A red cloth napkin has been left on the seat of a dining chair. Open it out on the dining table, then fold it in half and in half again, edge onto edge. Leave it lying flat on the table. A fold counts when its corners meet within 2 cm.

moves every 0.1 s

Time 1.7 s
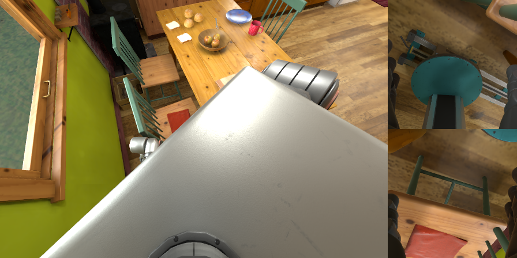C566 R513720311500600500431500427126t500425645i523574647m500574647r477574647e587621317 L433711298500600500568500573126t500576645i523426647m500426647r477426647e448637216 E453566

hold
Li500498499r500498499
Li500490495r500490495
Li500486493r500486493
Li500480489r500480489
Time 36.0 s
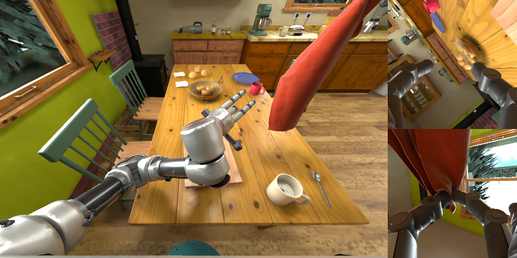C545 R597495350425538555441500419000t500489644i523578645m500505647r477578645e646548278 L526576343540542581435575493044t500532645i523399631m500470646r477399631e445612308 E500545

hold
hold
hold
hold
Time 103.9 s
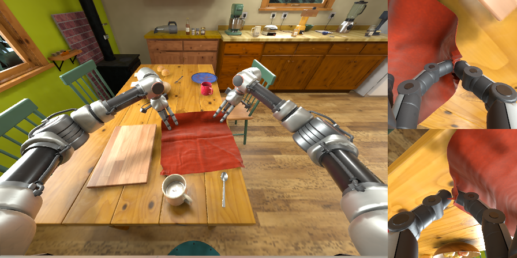C545 R544615404469594516448498414000t500490645i523589640m500504648r477589640e597578319 L459615388513599509440501580000t500511646i523417643m500494648r477421645e397574320 E500545

R506470460499485494500i500496503r500496503 L505475466499518503500i500504502
R507473458498485494500 L505478466499518503500i500505502
R507478458498485493500i500499501r500499501e523490491 L505483466499519503500
R506483457498484492500i500502499r500502499e522490490 L505487467499519503500
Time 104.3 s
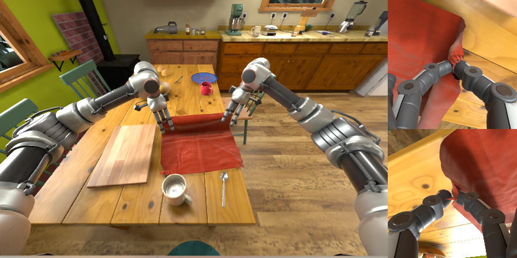C545 R547604386476597510469502405000t500490645i523587642m500504648r477587642e608574315 L461606373510599506464498593000t500511646i523422645m500494648r477422645e391571318 E500545

R506490457498484492500e520492490 L505492468498518503500
R506495459498484492500 L504495469498518503500e490487497
R506501460498484492500 L505500469499519502500e489483497
R506507460498484493500e519491489 L505503470499519502500e493491497
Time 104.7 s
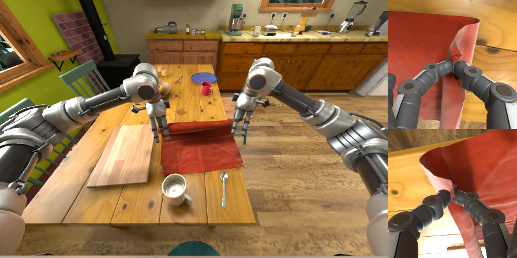C545 R549603368486599504492503400000t500490645i523589640m500504648r477589640e616572310 L463605359507600503491498600000t500511646i523423645m500494648r477422645e387566316 E500545

R505512462498485494500e518491488 L505506470499518503500e495499498
R505515465498487494500 L505509471499517503500t500473485m500538473r500501501
R505519467499490495500 L504514470499516502500t500479489i500502501m500531481r500503501
R505522470499492496500 L504519470499514502500t500483492m500525486
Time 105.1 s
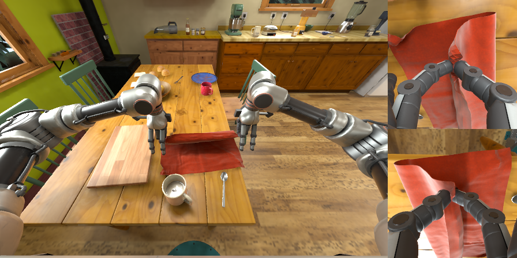C545 R552610352494600501510502400000t500490645i523589640m500504648r477589640e623571305 L465610346504600501516499599000t500511646i523423645m500494648r477424646e385568315 E500545

R504525471499493497500t500523488i500499500m500465476r500499500 L504522470499512502500t500485493i500501501m500522488r500501500
R504526473499493497500t500519490m500469480 L505525470499510502500r500499500
R504526474499494497500t500513494i500498501m500477487r500498501 L505527472499510502500i500499500
R503524476499494497500i500495503r500495503 L504526474499510501500r500499500
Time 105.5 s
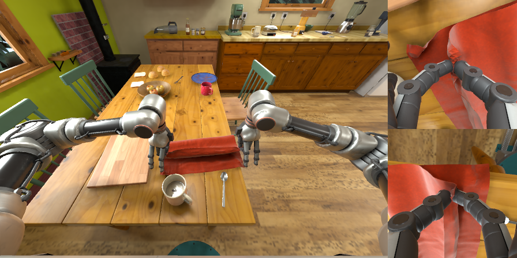C545 R553622341499600500520500402000t500491645i523587641m500504648r477587641e627576299 L467621334501600500532500595000t500511646i523423646m500494648r477423646e384574313 E500545

R503519482499495498500 L503520480500508501500
R502512488500497499500 L501514486500505501500
R501507494500499499500 L501507493
hold
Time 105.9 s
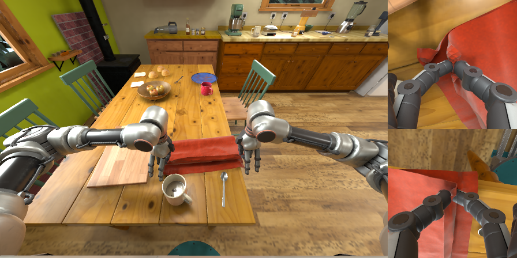C545 R554626336501600500523500403000t500490645i523583644m500505648r477583644e629579296 L468626328500600500538500593000t500511646i523423646m500494648r477423645e384578312 E500545

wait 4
Rt500514494
hold
R501503497 L500503497
R502507494500499501500 L499506494
